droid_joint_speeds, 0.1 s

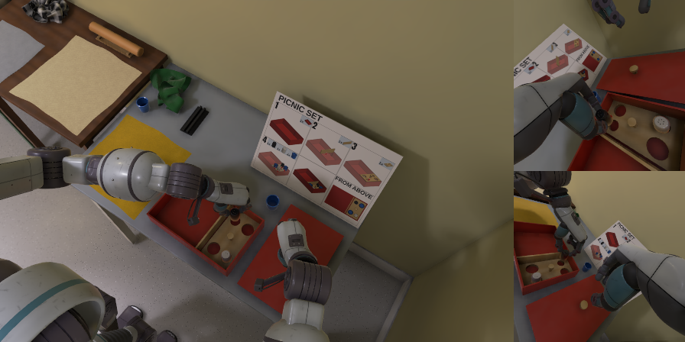R joints -17 62 23 126 75 -58 -15, 467 -419 225, 7 4 -100, 83 56 8, 32, tips 21 32 153, 30 84 154, 5 84 155. L joints 45 13 -65 108 21 -76 30, 513 -217 110, 0 -1 -100, -73 69 -1, 13, tips 22 -35 153, 23 -81 154, 9 -56 79. Torso joints 555. Base. Camera 162 -505 1287, 38 23 -90, 54 -84 1

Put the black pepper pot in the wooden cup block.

[-0.01, -0.01, 0.01, -0.01, 0.01, 0.00, -0.02, 0.73, 0.000, 0.000, 0.000, 0.000, 0.000, 0.000, 0.000, 0.000, 0.000, -0.09, 0.01, -0.04, -0.12, -0.08, 0.17, -0.03, 1.00, 0.000, 0.000, 0.000, 0.000, 0.000, 0.000, 0.000, 0.000, 0.000, 0.000, 0.000, 0.000, 0.00]
